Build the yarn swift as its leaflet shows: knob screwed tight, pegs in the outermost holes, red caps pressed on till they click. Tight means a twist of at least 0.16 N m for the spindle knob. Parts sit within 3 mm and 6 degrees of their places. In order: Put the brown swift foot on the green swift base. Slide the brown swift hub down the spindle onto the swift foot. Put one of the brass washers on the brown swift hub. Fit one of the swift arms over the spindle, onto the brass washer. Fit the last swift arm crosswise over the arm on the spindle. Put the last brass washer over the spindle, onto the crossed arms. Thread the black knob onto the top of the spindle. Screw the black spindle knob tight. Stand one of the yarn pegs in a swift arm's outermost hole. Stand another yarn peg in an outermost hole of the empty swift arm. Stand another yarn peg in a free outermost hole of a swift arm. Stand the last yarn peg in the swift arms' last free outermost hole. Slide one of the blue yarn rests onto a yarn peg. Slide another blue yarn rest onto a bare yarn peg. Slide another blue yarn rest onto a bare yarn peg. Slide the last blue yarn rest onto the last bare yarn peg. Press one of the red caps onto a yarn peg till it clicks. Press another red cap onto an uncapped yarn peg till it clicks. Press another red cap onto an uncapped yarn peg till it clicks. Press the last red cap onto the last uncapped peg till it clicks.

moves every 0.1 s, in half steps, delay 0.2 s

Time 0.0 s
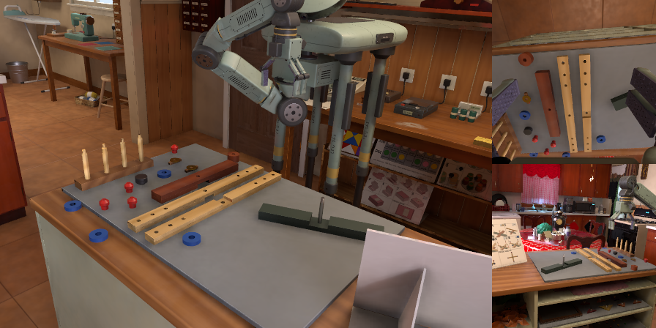C524 R526573539500600500569500428120e470556594

hold
R500502500
Re496494500
Re493488501
Re490484503
Re490484503
R500500500e490484503
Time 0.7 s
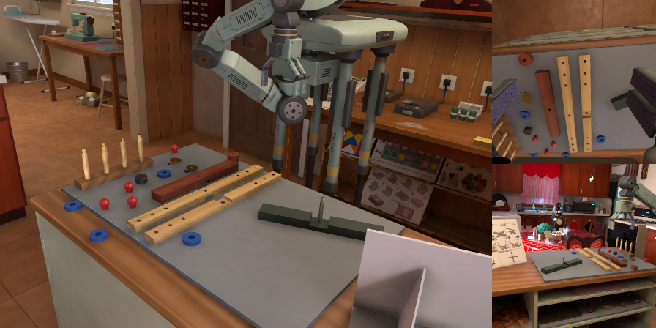C524 R526573539500600500569500428120e469555595

Re493488501
R500498500
hold
hold
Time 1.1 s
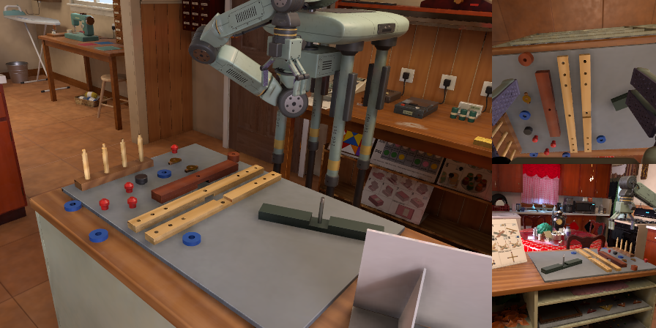C524 R526573539500600500569500428120e467551595

hold
R488510497500500500460
R471524492500498500460
R450542486500498500460
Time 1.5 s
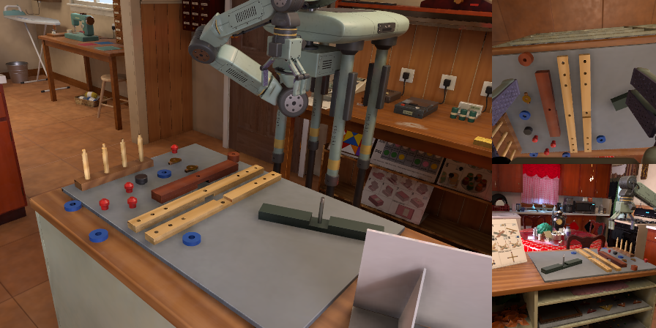C524 R526573539500600500569500428120e467551595

R435554480500498500460e470544520
R427562479500496500460e477528540
R424562480500496500465e484522545
R424562480499496502500e490516546
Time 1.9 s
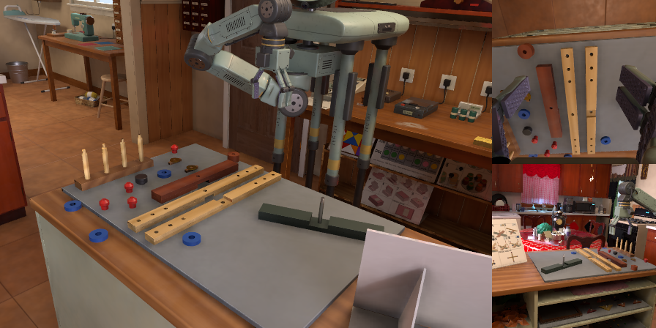C524 R516581536500600500570500429097e462559598

R421562476e489520537
R423562477497496501500e484536524
R427564479498496499500e488528523
R428566480e497512524
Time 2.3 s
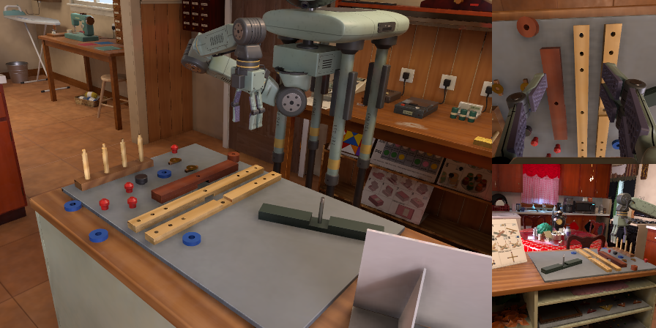C524 R500595532500600501572500431063e459563607

R428566480499498502500e493520517
R440562482499496502500e490532504
R454556486e490532504
R471542492
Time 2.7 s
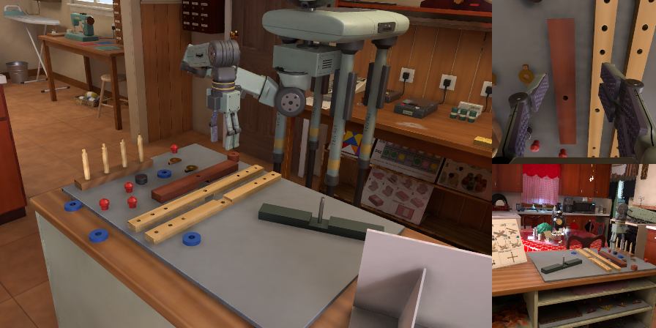C524 R484610527501600501574500432062e457569611

R488526497
R496512498499498502500
hold
hold
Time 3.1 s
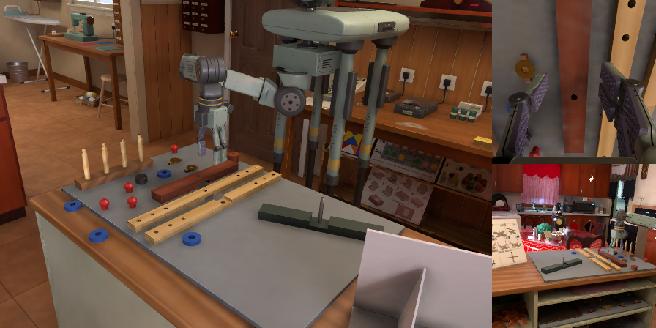C524 R477619525501600500574500433062e455575611

hold
R500514500
R500530500
R500546500
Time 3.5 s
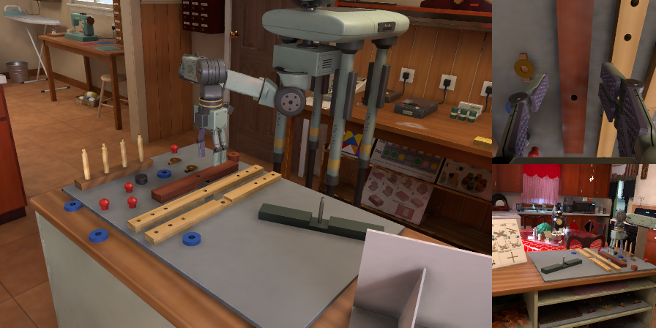C524 R477620525500600500575500434062e455575611

R500554500498502499500
R502546501
R502536501
R506538496
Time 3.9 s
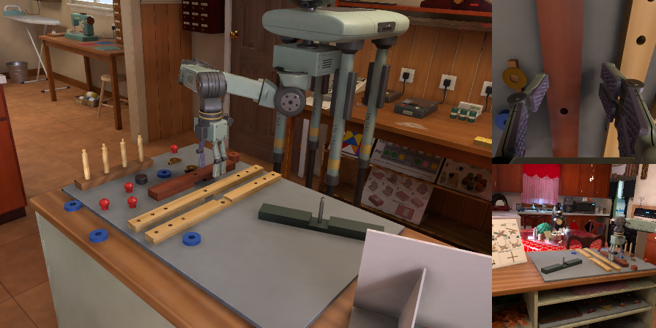C524 R476629525499600500574500433064e454579612

R509536493498498495460
R507526494498498495460
R503514499499500497460
R505510498501500498490
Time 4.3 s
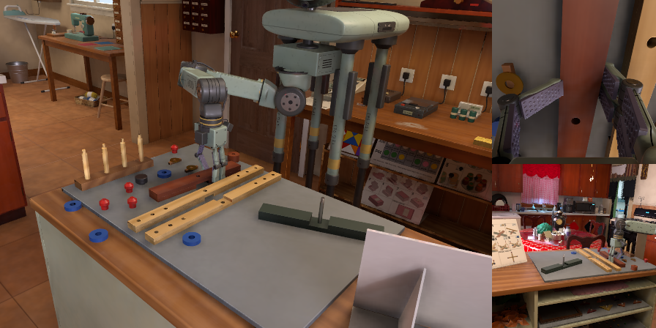C524 R476633525499600500574501433061e454581612

R505510498501498498490
R505510498500498500490
hold
hold
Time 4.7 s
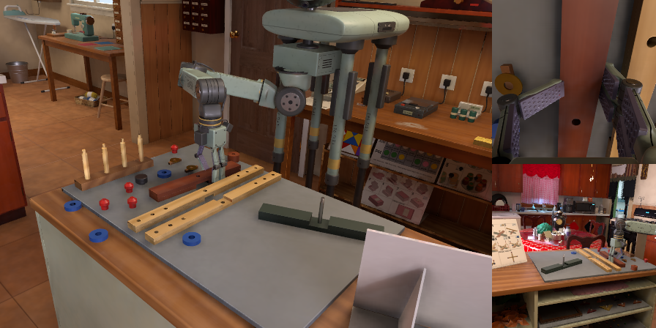C524 R476633525500600500574500433060e454582612

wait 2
R500502500500500500500
hold
R500502500
hold
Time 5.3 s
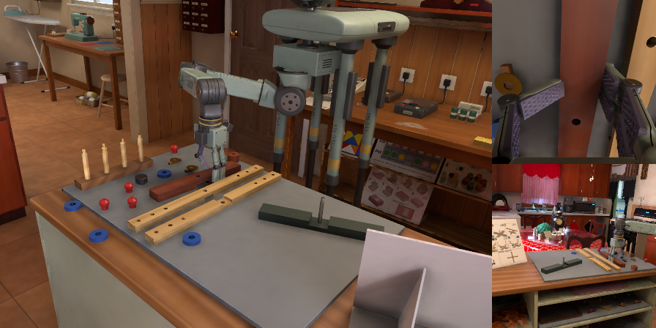C524 R476633525499600500574500432060e454581612

R500500500500500500500
hold
hold
R500504500500498500490
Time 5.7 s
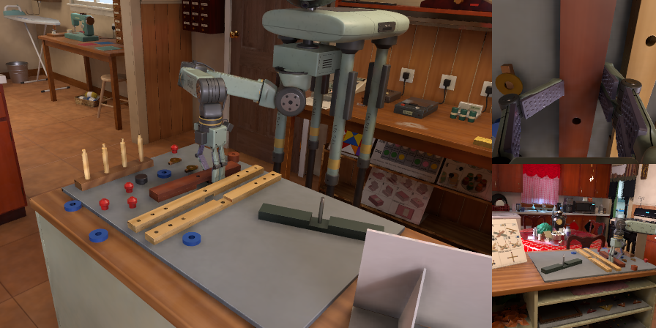C524 R476633525499600500573500432059e454581612

hold
R500504500500498500505
hold
R500500500501496498500
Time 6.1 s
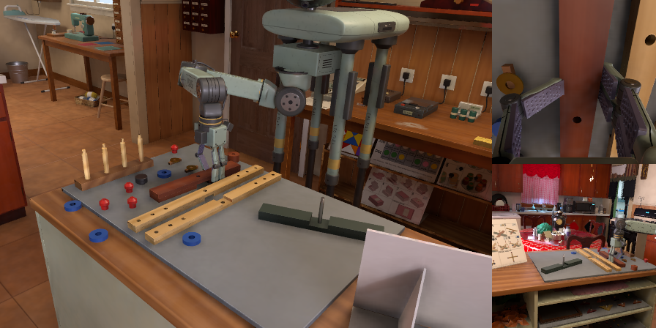C524 R476632525499600500573500431058e454581612

R503492499501494498500
R504476500
R503458499
R500454500
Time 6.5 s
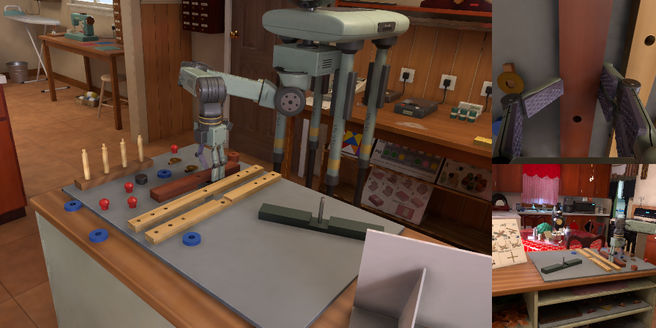C524 R476632525500600500574500433058e454581612

R500466500500500500515
R500512500
hold
R500512500500500500496
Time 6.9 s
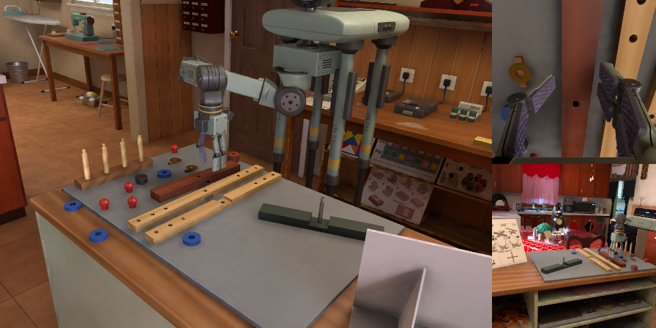C524 R477623525500600500574500433060e455577612

hold
hold
hold
R504510495500504500496
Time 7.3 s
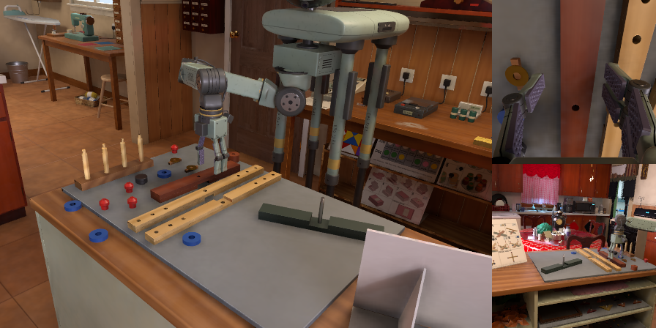C524 R477626525500600500575500433067e455578612

R510520491500508500500
R507526492
R502526496501504498500
R500520500
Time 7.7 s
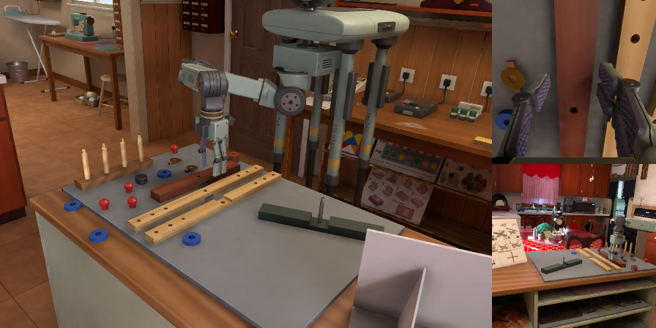C524 R478628524500600500573500431058e454579611

R500514500
hold
hold
R500500500500500500460
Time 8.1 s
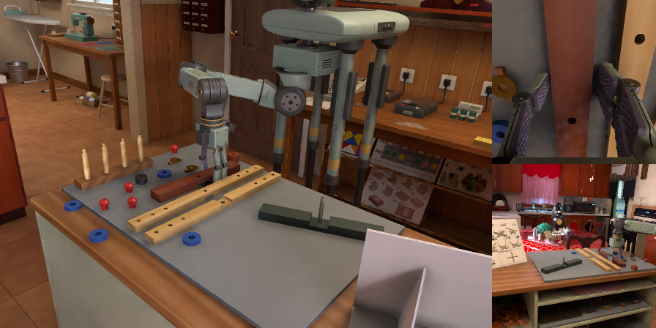C524 R478633524500600500571500430058e454581610

R500500500500500500460
R500500500500500500460
R500500500500500500460
R500500500500500500460
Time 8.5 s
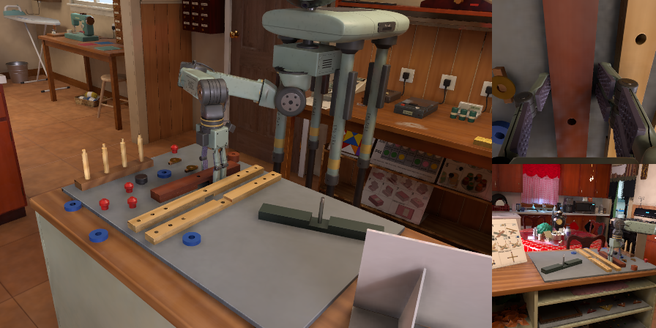C524 R478633524500600500571500430051e454581610

R500500500500500500490
R500500500500500500490
R500500500500500500490
hold
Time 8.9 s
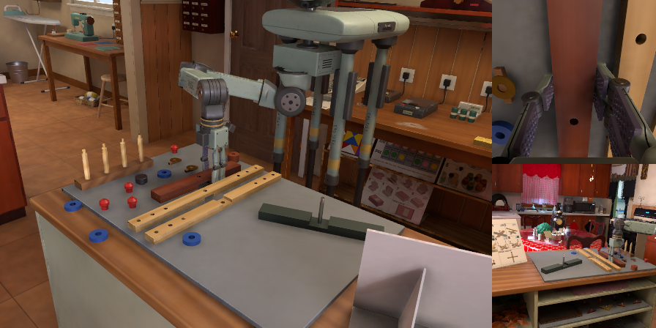C524 R478633524500600500571500430044e454581610

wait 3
R503486499
R505472498
R515462489499498502500
R529456482499496502500
R544458472500492500500
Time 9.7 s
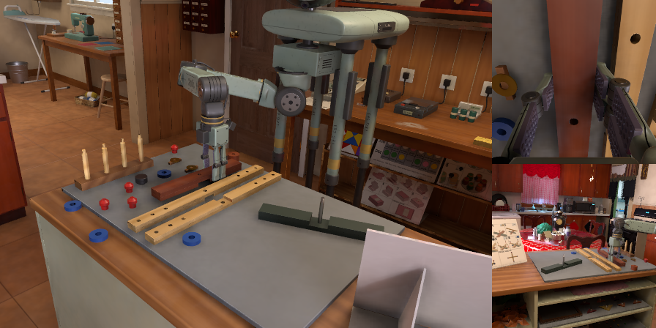C524 R479630524501600500571500430044e454580610

R556462464500490500500
R566466454499486502500
R575468448500486500500
R584470443498484499500
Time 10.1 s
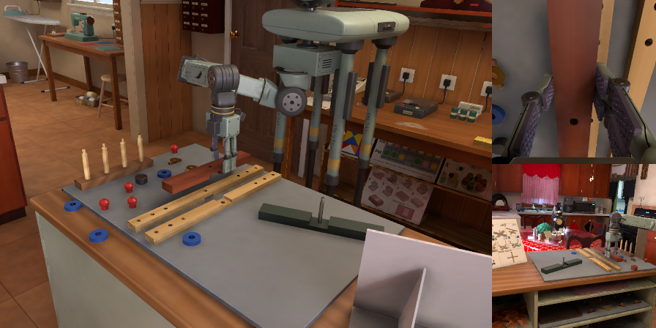C524 R488622518500600500575500434044e456574601

R584474443498484499500
R586478442498484499500
R586482442497486501500
R586482442497486501500
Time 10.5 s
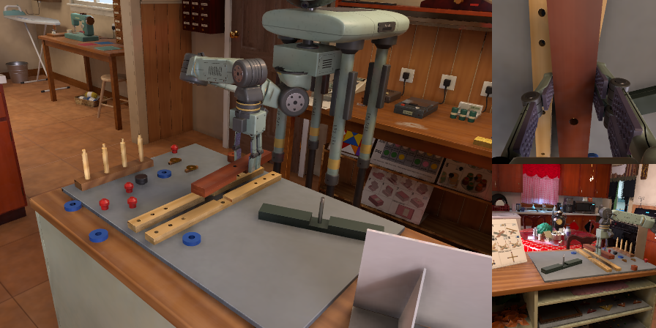C524 R505615506500600501582500443044e461570583

R585480444498484499500
R586480442498484499500
R584484443497484501500
R588486443498484499500
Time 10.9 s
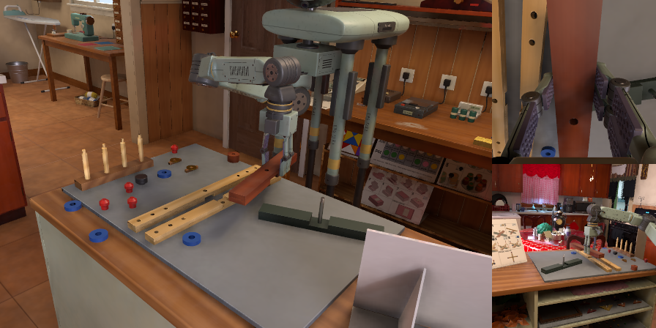C524 R524611493500600501588500453044e472567564

R585490444498486499500
R572496451497488501500
R559504461497488501500
R537512474
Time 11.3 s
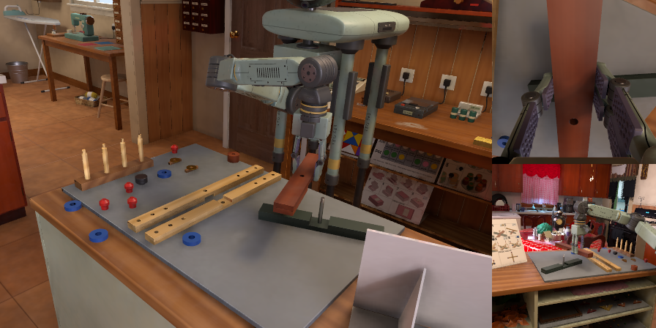C524 R543608481500600501593500463044e486565548

R519516486498498499500
hold
R501502498
hold
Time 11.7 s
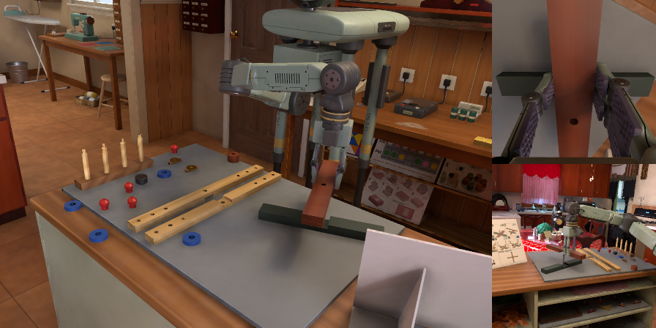C524 R552611474500600500595500468044e494567541

hold
R500502500500498500500
R499508502
R499516502
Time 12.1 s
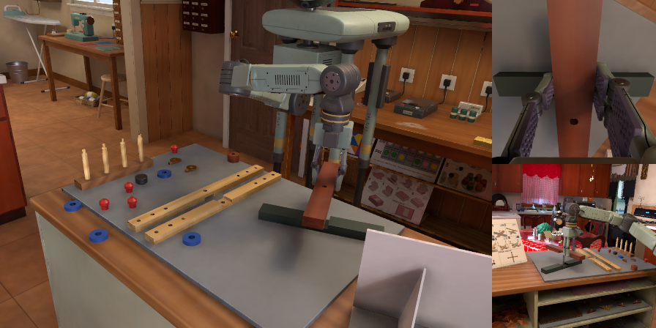C524 R552611474500600500595500469044e494567541

R500522500
R500526500
R500524500
R500518500
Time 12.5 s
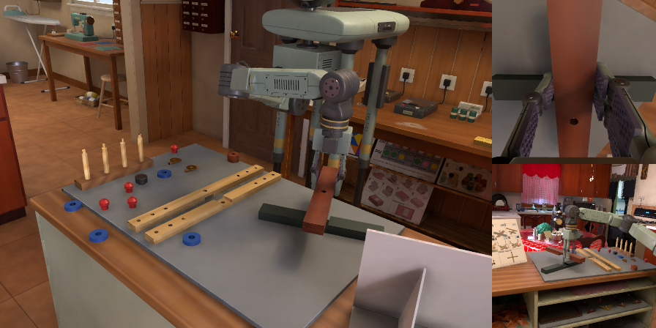C524 R552615474500600500595500469044e493569541

R500510500
R500504500
hold
hold
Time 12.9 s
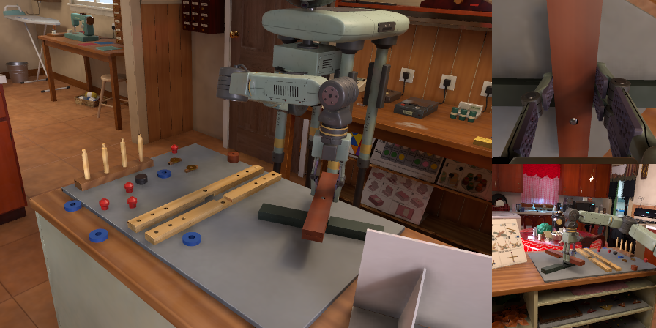C524 R552619474500600500595500469044e492571541

hold
R500514500
R500532500
R500544500
R500546500
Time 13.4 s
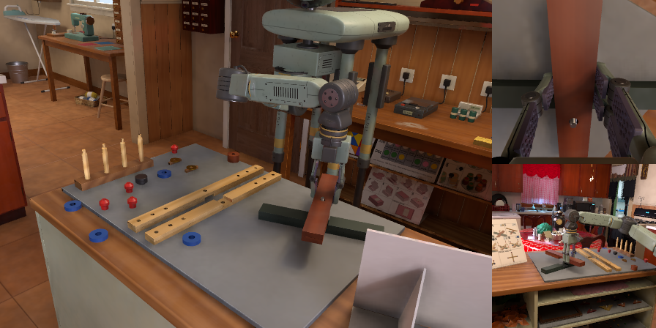C524 R552621474500600500595500469044e492571541

R500534500
R500518500
R499508502
hold
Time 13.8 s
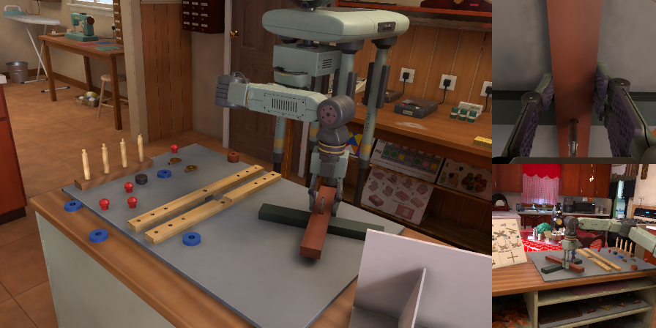C524 R552630474500600500595500469044e491576540

hold
hold
R500504500
R500510500
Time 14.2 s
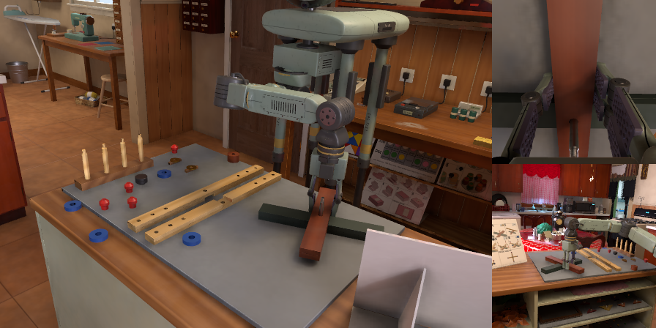C524 R552631474500600500595500469044e490576540

R500512500
R500508500500500500514
R500504500
hold
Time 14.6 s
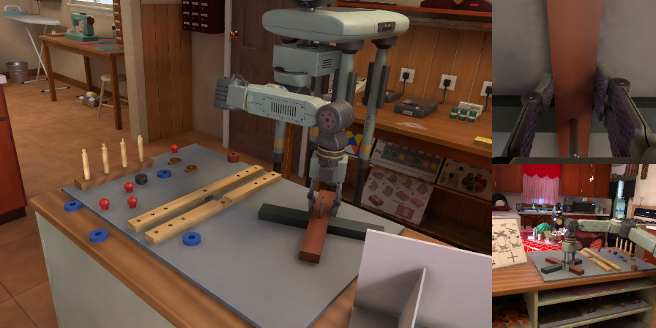C524 R552633474500600500595500469044e490577540

hold
hold
hold
hold
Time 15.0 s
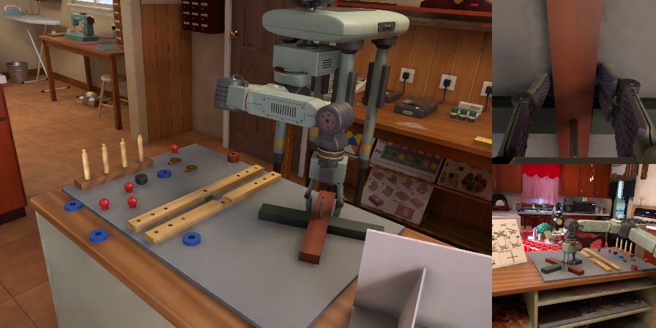C524 R552633474500600500595500469058e490577540

hold
R500496500
R500480500
R500464500
R498456506
R490456513
R479462530500504500500
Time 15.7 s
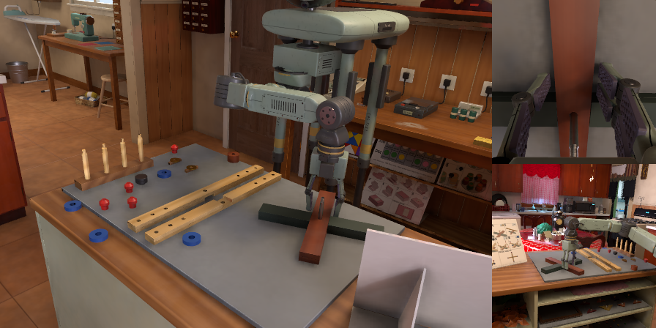C524 R552629474500600500595500469058e491575540

R465468548500510500500e460472544
R453476567500514500500
R443482581500516500500
R438488589502516501500
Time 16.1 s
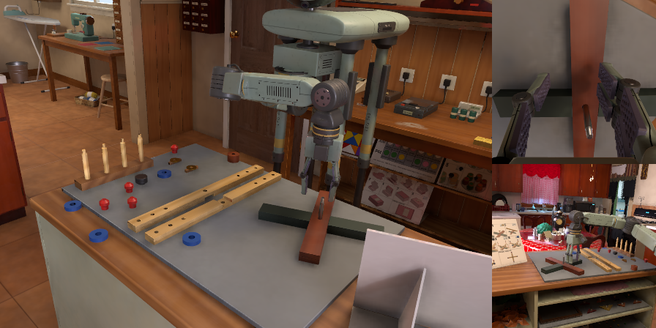C524 R548621481500600500594500466058e486570546

R436492593502518501500
R437496591503518499500
R437496591503518499500
R438496589503516499500
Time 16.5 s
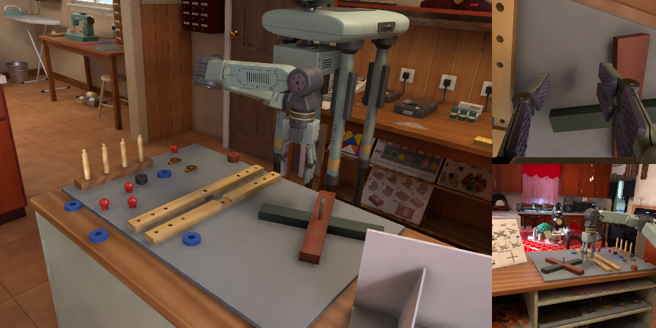C524 R535618500500600499589500455058e472567564

R438496589502516501500
R437498591502518501500
R438498589503518499500
R436498593503518499500
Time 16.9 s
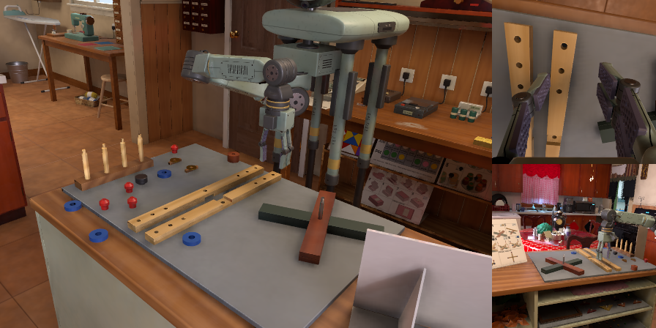C524 R521617520500600499582499443058e461568587

R437498591502516501500
R437500591502516501500
R438502589503518499500e514506631
R444508579503516499500e527488623
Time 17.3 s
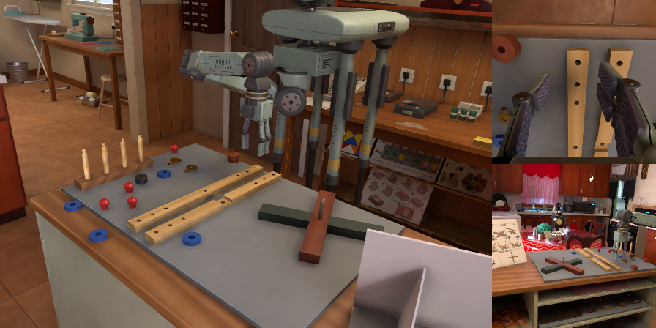C524 R507616539500600499575499433058e456572612

R455514564502512501500e526500595
R473520539502506501500
R485520520502504501500
R495512507
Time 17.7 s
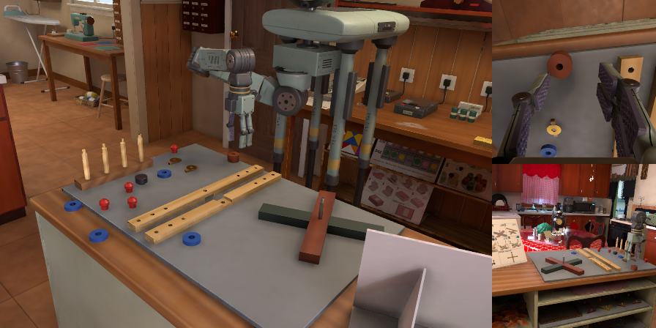C524 R496618556500600499566499425058e460574638

hold
hold
R496518500
R495536502
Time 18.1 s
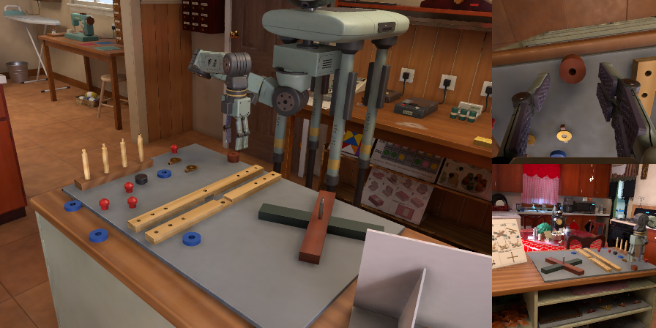C524 R494621559500600500565500424058e461576642

R497546501
R500546500
R500534500
R500520500
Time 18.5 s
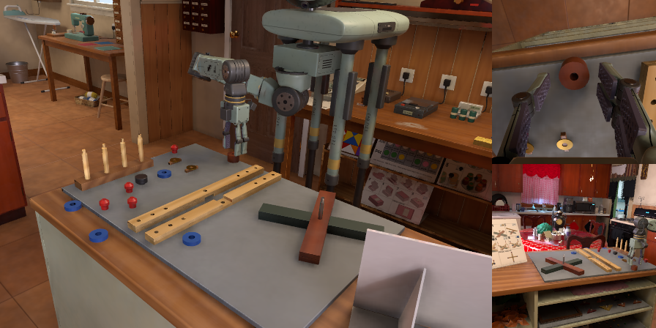C524 R493627559500600500565500424058e460579642

R500508500
R500502500
hold
R500500500500500500460
